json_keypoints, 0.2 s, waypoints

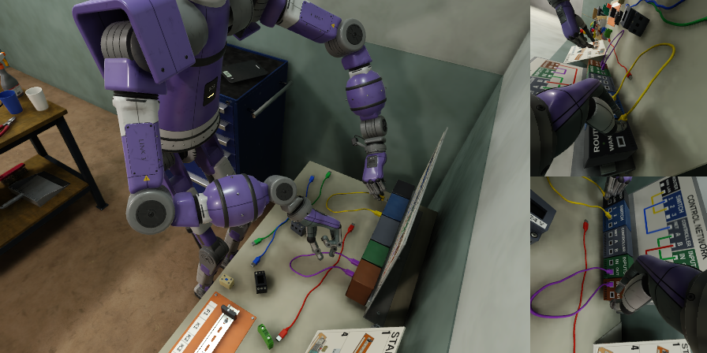R 466 -99 788, 43 -39 -82, 67 74 0, 7, tips 15 31 124, 16 62 125, 7 44 74, -10 40 66. L 518 237 732, 57 -2 -82, 0 100 -2, 1, tips 15 -35 124, 16 -58 125, 7 -45 63, -10 -43 55. Base. Camera 562 -591 1526, -36 62 -70, 85 52 2
{"right": {"points": [414.9, -52.9, 885.8, 456.9, -109.0, 787.5, 474.9, -89.2, 787.5], "thumb": [15.0, 31.0, 124.2], "index": [15.6, 61.9, 125.1], "middle": [6.5, 43.7, 74.3], "ring": [-9.9, 39.9, 65.9]}, "left": {"points": [448.9, 239.2, 830.4, 517.5, 247.5, 731.7, 517.5, 226.2, 732.3], "thumb": [15.3, -35.0, 124.4], "index": [15.8, -57.9, 125.1], "middle": [6.5, -44.8, 62.9], "ring": [-10.0, -43.5, 55.5]}, "base": [0.0, 0.0, 0.000]}

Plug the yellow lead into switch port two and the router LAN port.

{"right": {"points": [414.3, -53.0, 885.8, 457.0, -108.9, 787.6, 474.9, -88.8, 787.6], "thumb": [14.7, 30.6, 124.2], "index": [15.2, 62.6, 125.3], "middle": [6.5, 43.6, 74.4], "ring": [-9.9, 40.1, 65.4]}, "left": {"points": [455.2, 238.2, 830.4, 523.8, 246.1, 731.7, 523.9, 225.6, 732.3], "thumb": [17.0, -48.8, 120.1], "index": [17.6, -45.3, 120.6], "middle": [6.4, -44.7, 63.6], "ring": [-9.9, -42.6, 56.3]}, "base": [-0.1, -0.2, 0.000]}
